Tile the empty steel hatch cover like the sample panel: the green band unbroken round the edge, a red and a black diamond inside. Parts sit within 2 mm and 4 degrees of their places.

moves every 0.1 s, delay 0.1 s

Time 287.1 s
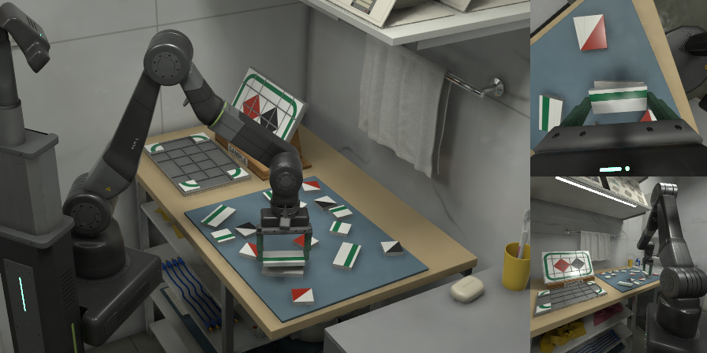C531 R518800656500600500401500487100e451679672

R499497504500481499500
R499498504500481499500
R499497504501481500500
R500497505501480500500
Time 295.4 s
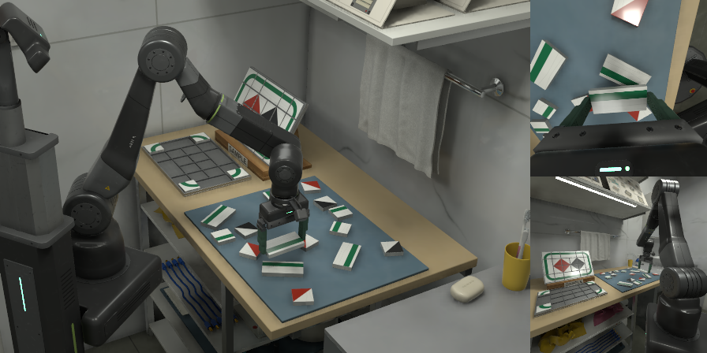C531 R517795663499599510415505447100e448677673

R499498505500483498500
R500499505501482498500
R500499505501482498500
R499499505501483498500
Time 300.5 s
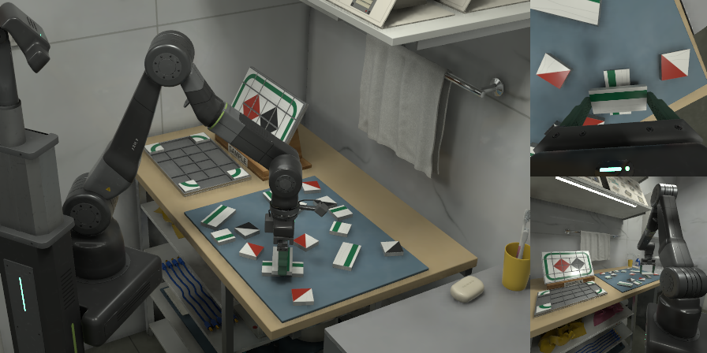C531 R517801655500600500497500400100e452679672

hold
hold
hold
R499498501500503500500
R499496502500506500500
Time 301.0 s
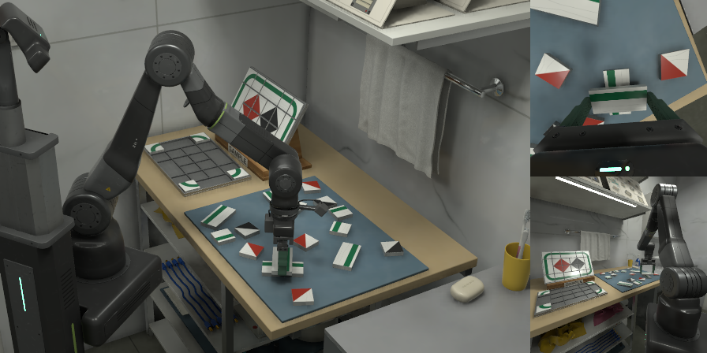C531 R517801655500600500495500400100e452679672

R499496502500510500500
R499496502500513500500
R500497503500515500500
R500497504500518500500
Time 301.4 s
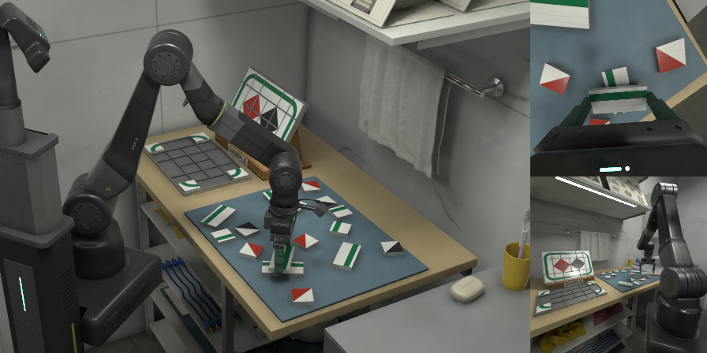C531 R517800655499600500480499402100e451679672

R499497504500519500500
R499497504500519500500
R499497504500519500500
R499497504500519500500
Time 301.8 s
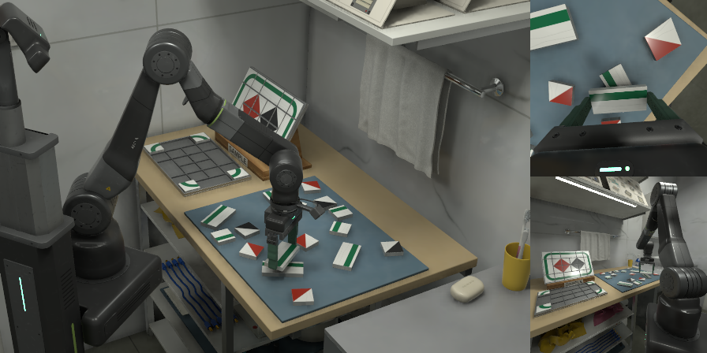C531 R517799657499600500451499413100e451678673

R499497504500519500500
R499498504501519500500
R499498503501519500500
R499498503500520501500
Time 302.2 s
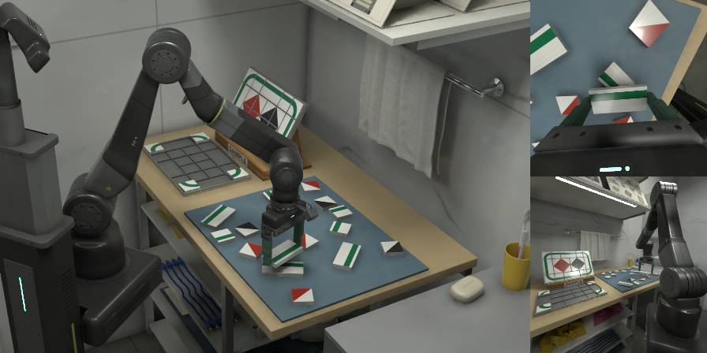C531 R517799659499600501431500428100e450678673

R500498504500519501500
R500498504500519500500
R499498504500519500500
R499498504500519500500
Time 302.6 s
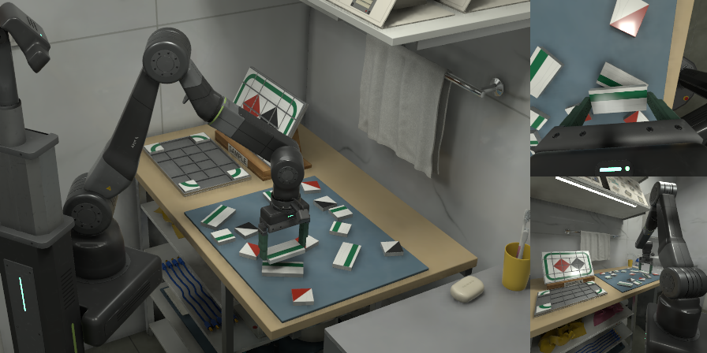C531 R517798660498600501411499454100e450678674

R499499504501519500500
R499499503501519500500
R499499503500519500500
R500499504500518500500
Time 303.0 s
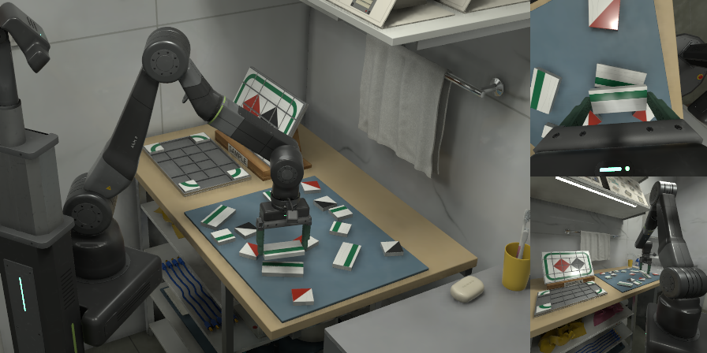C531 R517798662498600502402499481100e450678674

R499499504500515500500
R499500503500512500500
R499501502500509500500
R500501501500506500500
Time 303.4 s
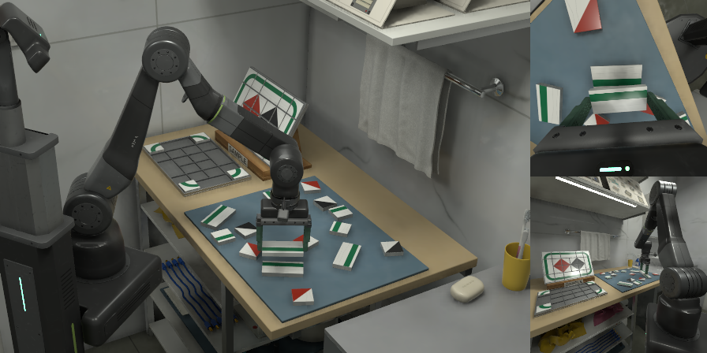C531 R517799663499600502400499500100e450678675

R499500501500503500500
R499499500
hold
hold
R497494506500498500500
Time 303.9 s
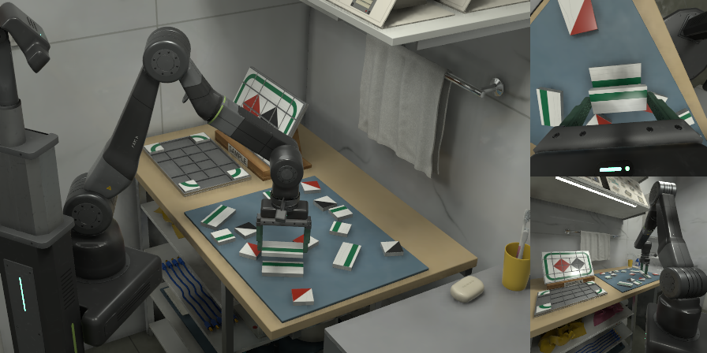C531 R517799663499600502400499503100e450678675

R495490513500495500500
R493488521500491499500
R490491528500488500500
R488492536500484500500
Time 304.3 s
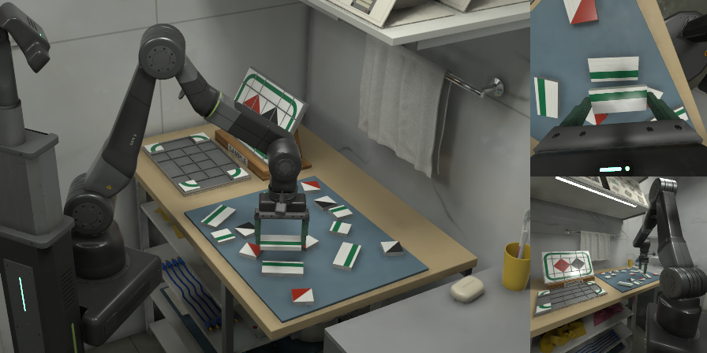C531 R515795669499600502400499493100e445676678

R486494541500482500500
R485494543501481500500
R485495543501481500500
R485497543500481500500
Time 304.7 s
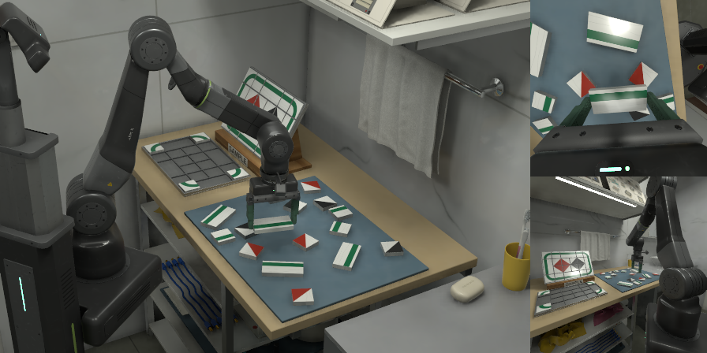C531 R510793684498600502404499471100e440674683

R485498544500481500500
R485498544500480500500
R485498543501480500500
R484499543501481500500
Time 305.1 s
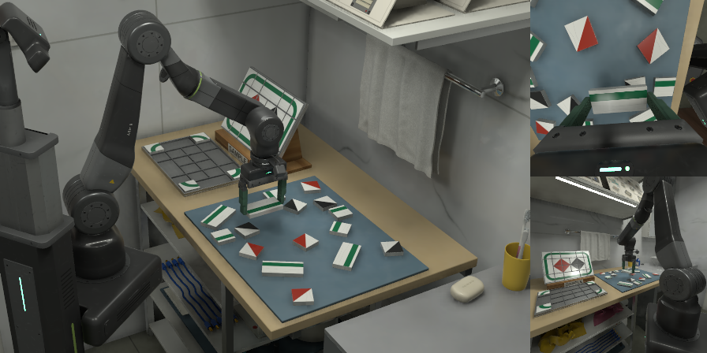C531 R503792705498600501419499441100e435673690

R485499543500481500500
R485500543500481500500
R485500543501481500500
R485500543501481500500
